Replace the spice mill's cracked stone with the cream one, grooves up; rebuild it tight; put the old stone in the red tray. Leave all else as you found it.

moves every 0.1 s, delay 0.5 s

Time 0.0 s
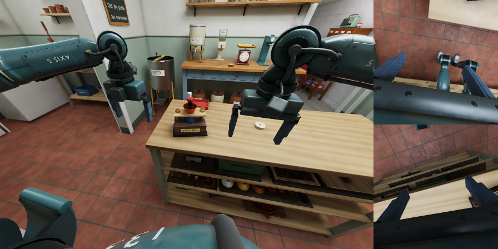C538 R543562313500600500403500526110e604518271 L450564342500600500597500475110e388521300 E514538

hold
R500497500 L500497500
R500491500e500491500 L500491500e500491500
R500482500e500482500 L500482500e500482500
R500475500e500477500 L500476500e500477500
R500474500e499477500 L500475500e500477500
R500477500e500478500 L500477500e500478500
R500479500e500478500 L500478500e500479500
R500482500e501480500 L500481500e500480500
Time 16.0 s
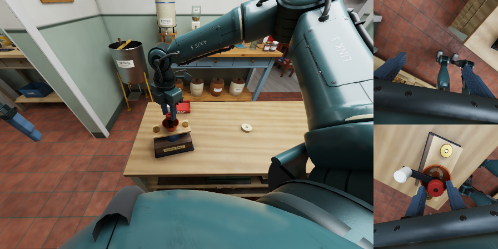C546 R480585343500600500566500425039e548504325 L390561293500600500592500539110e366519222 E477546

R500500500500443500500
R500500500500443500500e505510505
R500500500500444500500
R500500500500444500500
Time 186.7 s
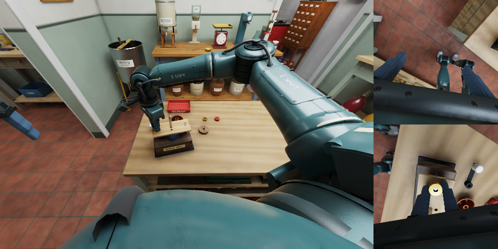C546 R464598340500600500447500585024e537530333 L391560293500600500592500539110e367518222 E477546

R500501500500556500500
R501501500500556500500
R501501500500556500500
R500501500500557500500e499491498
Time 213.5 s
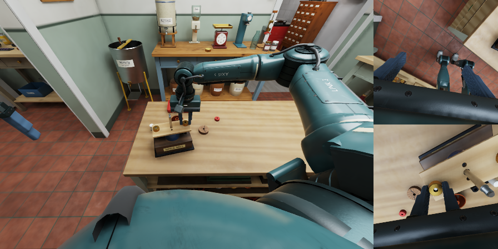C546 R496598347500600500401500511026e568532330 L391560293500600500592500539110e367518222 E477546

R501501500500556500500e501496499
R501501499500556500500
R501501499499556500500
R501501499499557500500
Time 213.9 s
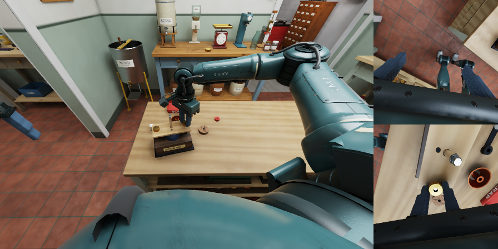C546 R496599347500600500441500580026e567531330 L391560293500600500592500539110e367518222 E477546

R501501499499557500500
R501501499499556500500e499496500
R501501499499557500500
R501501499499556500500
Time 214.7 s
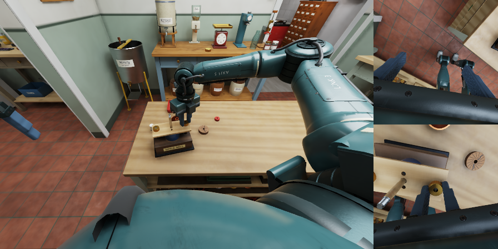C546 R496599347500600501586500551026e567529330 L391560293500600500592500539110e367518222 E477546

R501501499499556500500
R501501499500557500500
R501501499500556500500
R501501499499552500500e498497500
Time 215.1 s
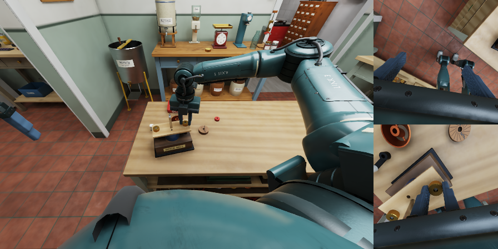C546 R496599347500600501596500471026e567529330 L391560293500600500592500539110e367518222 E477546

R501501499499533500500
hold
R501501499500502500500
hold
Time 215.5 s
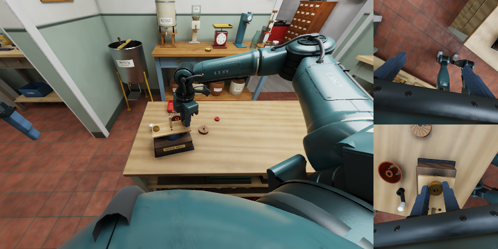C546 R496599347500600501542501409026e567527330 L391560293500600500592500539110e367518222 E477546

hold
R501501499499477500510
R501501499500453500500
R500500500500444500500
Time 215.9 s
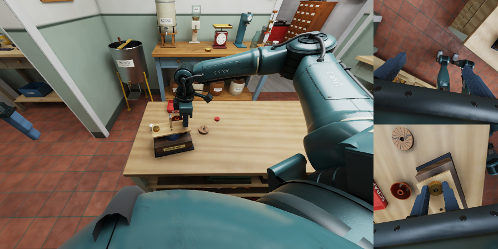C546 R496599347500600501504501400026e567526330 L391560293500600500592500539110e367518222 E477546

R500500500500444500500e500500500
R499500500500444500500
R499499500501444500500
R500500500501443500500
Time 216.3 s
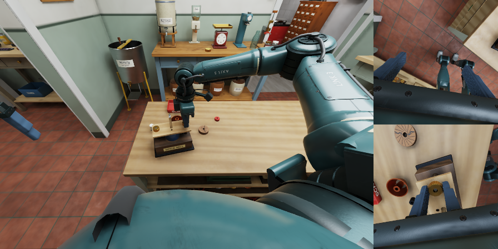C546 R496599347500600500516500401028e567527330 L391560293500600500592500539110e367518222 E477546

R501500501500444500500
R500500501500444500500e500501500
R499500500500445500500
R499499499501444500500
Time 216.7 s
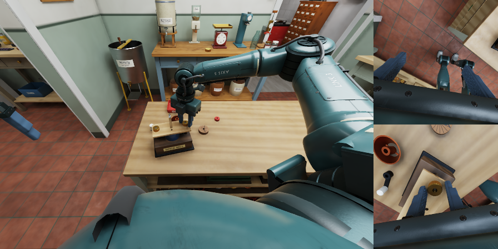C546 R496599347500600500589500455036e567528330 L391560293500600500592500539110e367518222 E477546

R500500500500444500500
R501500500500443500500e501502500
R501500500500444500500
R500500500500444500500
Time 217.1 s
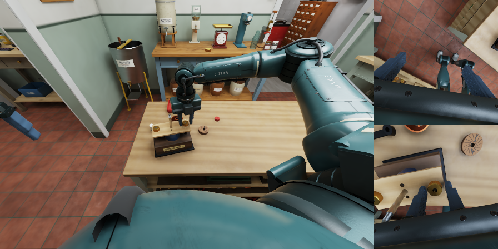C546 R496599347500600500594500535036e567529330 L391560293500600500592500539110e366518222 E477546

R500500500500443500500e500500500
R500500500500444500500
R499500500501445500500
R500500500500444500500
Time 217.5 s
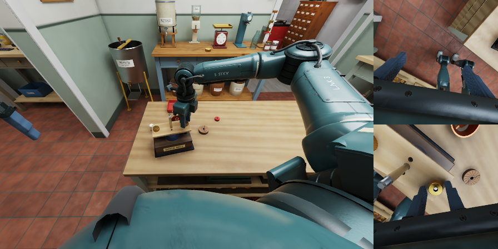C546 R496599347500600500537500593036e567530330 L391560293500600500592500539110e366518222 E477546

R500500500500443500500
R500500500500444500500e500499500
R500500500500444500500
R500499500500444500500
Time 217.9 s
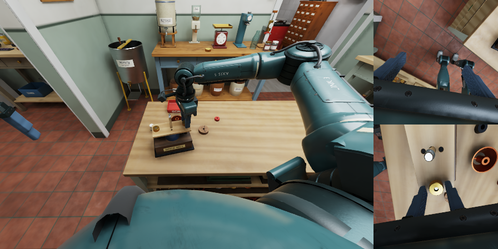C546 R496599347500600500456500590036e568531330 L391560293500600500592500539110e367518222 E477546

R500500500500444500500
R500500500500444500500
R500500500500444500500e499498500
R500500500501443500500
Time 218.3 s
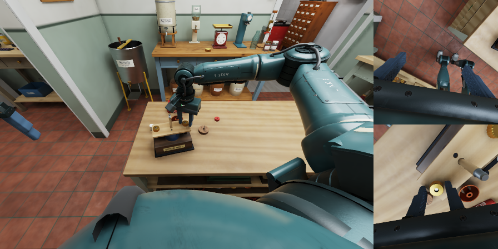C546 R496599347500600500404500528036e568532330 L391560293500600500592500539110e366518222 E477546

R500500500501451500464
R500500500500490500500
R500500500499531500500
R500500500499552500500
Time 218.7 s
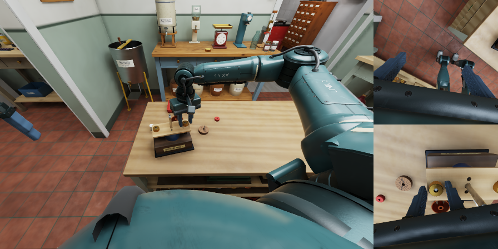C546 R496599347500600500415500448036e568533330 L391560293500600500592500539110e366518222 E477546

R500500500500556500500
R500500500500556500500e499497500
R500500500500556500500
R501500500500557500500
